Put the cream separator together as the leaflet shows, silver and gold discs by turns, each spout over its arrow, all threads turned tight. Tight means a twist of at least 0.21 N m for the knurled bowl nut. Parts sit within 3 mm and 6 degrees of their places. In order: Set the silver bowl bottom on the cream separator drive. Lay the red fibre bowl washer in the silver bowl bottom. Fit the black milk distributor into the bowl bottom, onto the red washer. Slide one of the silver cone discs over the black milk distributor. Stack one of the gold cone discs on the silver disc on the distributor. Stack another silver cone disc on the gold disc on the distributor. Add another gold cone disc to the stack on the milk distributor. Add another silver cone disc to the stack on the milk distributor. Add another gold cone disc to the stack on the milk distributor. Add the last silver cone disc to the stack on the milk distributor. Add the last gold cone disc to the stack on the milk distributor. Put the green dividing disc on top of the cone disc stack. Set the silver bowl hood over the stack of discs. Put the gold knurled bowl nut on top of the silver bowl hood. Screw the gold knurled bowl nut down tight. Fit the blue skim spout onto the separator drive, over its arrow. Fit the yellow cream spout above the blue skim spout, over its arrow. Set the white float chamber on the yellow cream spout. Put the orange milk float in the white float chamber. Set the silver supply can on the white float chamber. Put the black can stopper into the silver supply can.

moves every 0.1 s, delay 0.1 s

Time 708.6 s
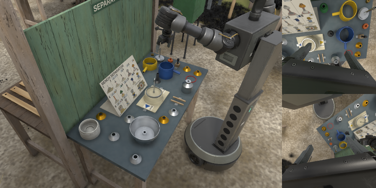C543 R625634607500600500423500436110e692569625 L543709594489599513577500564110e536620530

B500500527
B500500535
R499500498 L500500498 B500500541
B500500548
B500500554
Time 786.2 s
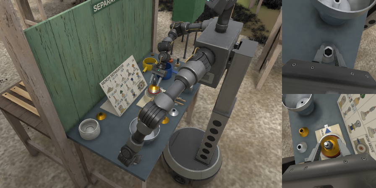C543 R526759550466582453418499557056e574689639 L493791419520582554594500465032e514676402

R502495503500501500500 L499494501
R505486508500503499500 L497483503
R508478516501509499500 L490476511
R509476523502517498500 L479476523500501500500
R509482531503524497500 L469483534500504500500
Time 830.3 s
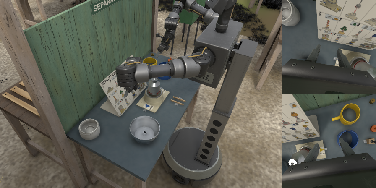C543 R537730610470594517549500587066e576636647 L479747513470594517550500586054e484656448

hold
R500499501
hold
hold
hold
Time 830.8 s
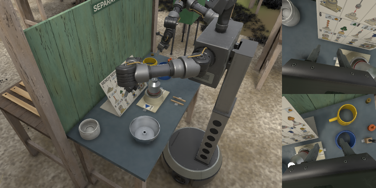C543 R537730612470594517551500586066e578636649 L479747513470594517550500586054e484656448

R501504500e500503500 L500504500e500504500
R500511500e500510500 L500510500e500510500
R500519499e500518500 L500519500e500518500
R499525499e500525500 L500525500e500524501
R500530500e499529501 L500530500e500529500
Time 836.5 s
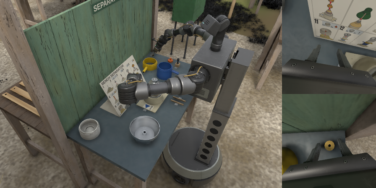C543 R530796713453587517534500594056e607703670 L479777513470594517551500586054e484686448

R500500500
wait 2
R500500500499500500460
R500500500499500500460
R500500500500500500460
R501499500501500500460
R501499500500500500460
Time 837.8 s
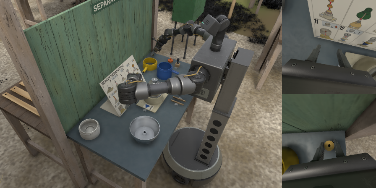C543 R530793713453587517534500594030e608701670 L479777513470594517550500586054e484686448

R499469454500486500500
R497474444500479500500e517473507 Le500500499
R497479439500474500500e511476504
R497481437499472500500
R498482437499472500500
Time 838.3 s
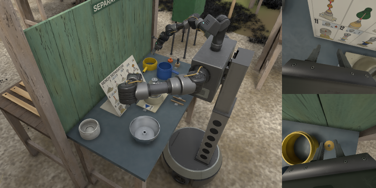C543 R529779692450587505509499600030e616688674 L479777513470594517550500586054e484686448

R498481436499472500500
R498481437500472500500
R498480437500472500500
R498481437500472500500
R499481436499472500500e482482492
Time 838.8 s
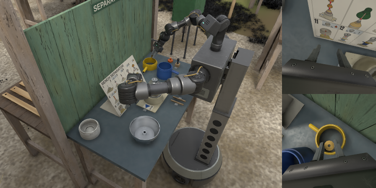C543 R528770662454587482463499593030e616680674 L479777513470594517550500586054e484686448

R499481438499472500500
R500481438499472500500
R500480439500473500500
R500481439500473500500
R500481439500473500500
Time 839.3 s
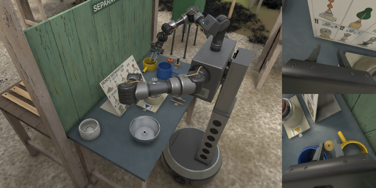C543 R528761631467587463425500566030e606672669 L479777513470594517550500586054e484686448

R501481439500472500500
R501480441500473500500
R501480440499472500500e464479470
R501481441499473500500e463480466
R501481441500473500500e464482464
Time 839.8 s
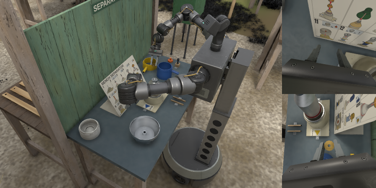C543 R528752602487587452403500525030e590663658 L479777513470594517550500586054e484686448

R501481442500473500500
R501480442500473500500
R501481442500474500500
R501481442500475500500
R500484445500480500500
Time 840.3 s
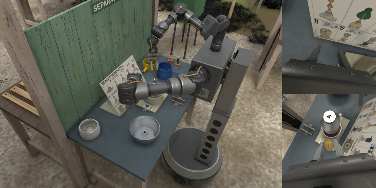C543 R528742573510587451402500480030e573655639 L479777513470594517550500586054e484686448

R500487451500486500500
R500493462499492500500
R500498474
R500502486
R500502495500500500500
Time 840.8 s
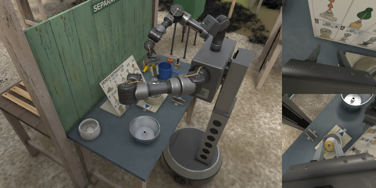C543 R528737551521587454409500458030e563652621 L479777513470594517550500586054e484686448

hold
hold
hold
hold
R500505500502500502500
R500510500503500504500
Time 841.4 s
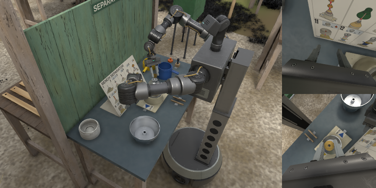C543 R528738550521587455409500458030e563652620 L479777513470594517551500586054e484686448

R500512500503500504500
R500510500502500503500
R500509500
R500508501
hold
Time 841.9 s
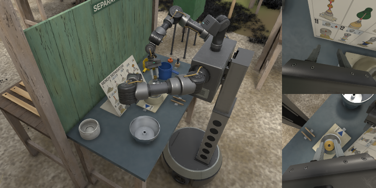C543 R528743550517589458409497458030e562653619 L479777513470594517550500586054e484686448

hold
hold
hold
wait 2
Re498512506
Re497522511
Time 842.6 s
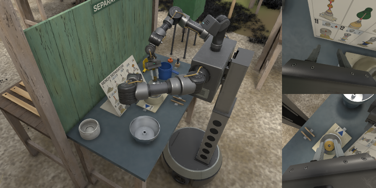C543 R528744550517589458409497458030e562654619 L479777513470594517550500586054e484686448

Re496528512
Re496528510
R499500500500507500500e498529513
R498500499500529500500
R497501500500550500500
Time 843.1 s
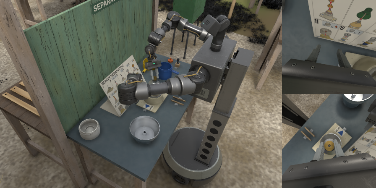C543 R528744550516589458408498460030e560666624 L479777513470594517550500586054e484686448

R496501500500562500500
R496500501500562500500
R497500502500561500500
R497500502500558500500
R498500503500557500500
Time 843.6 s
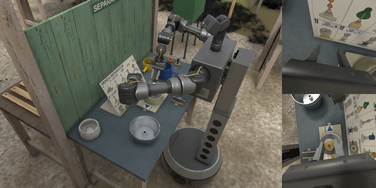C543 R526744550476589463414498551030e563673633 L479777513470594517550500586054e484686448

R499500503500556500500e481472448
R499500503500556500500e484457435
R500500503500555500500e490449424
R500500503500557500500e499445415
R501500504500560500500e498471423
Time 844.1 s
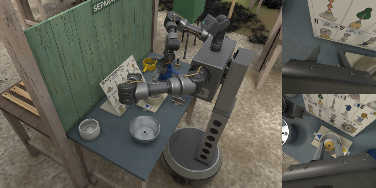C543 R525744551455589497489498599030e556658608 L479777513470594517550500586054e484686448

R501500503500552500500e493503449
R501500502500531500500
R501500500500511500500
hold
hold
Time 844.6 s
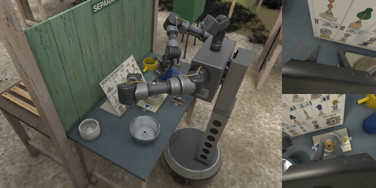C543 R526744552463589526553498585030e554653586 L479777513470594517551500586054e484686448

R501500500500500500513
hold
hold
hold
R500500500500497499500
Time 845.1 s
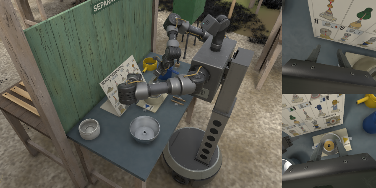C543 R526744552463589526554498584043e554653586 L479777513470594517551500586054e484686448

R499501498499480497500e503495519
R499501496497460494500
R499500496497446492500
R501500496498442491500
R502501496500442492500
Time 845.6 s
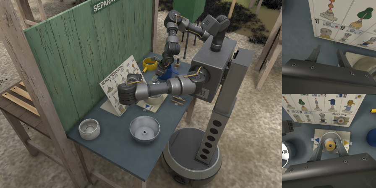C543 R526744551462592507512497599043e556653599 L479777513470594517550500586054e484686448

R502501496502441492500
R502501496504441493500e507504524
R503500498505441493500
R504500500506441494500
R503500501507442496500
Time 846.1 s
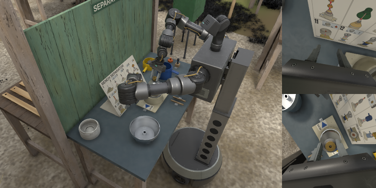C543 R527745550482597482424498565043e559656616 L479777513470594517550500586054e484686448

R503501501508442498500
R502500501509442499500
R501500503509441501500
R500500503508442503500e501478467
R499500504508442504500
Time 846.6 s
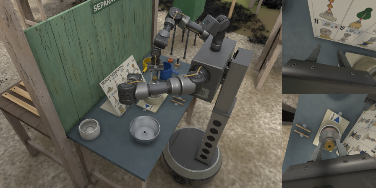C543 R528745550502599489404499472043e558650606 L479777513470594517550500586054e484686448

R499500503507445505500
R499500502504462504500
R500500501502481502500
hold
hold
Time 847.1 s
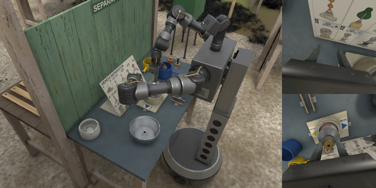C543 R527745551500600500448500415043e560643595 L479777513470594517550500586054e484686448

hold
R500499500500501500460
R500500500500501500460
R500500500500500500460
R500500500500500500468
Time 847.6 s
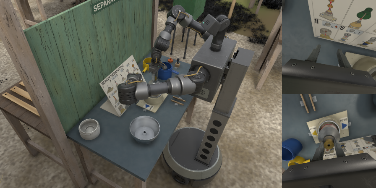C543 R527745552500600500447500415031e560643595 L479777513470594517551500586054e484686448

hold
hold
R500500500500511500500
R500500500500534500500
R500500500500555500500
R500500500500564500500
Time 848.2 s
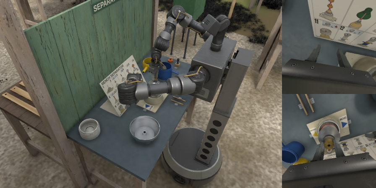C543 R527745552500600500433500425030e559644596 L479777513470594517550500586054e484686448

R500500500500565500500
R500500500500566500500
R500500500500567500500
R500500500500566500500
R500500500500565500500
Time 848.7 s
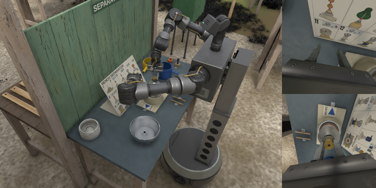C543 R527745552500600500403500525030e557651600 L479777513470594517550500586054e484686448

R500500500500566500500e497512505
R500500500500566500500e499504501
R500500500500566500500e500501500
R500500500500566500500e500500499
R500500500500566500500e500500499
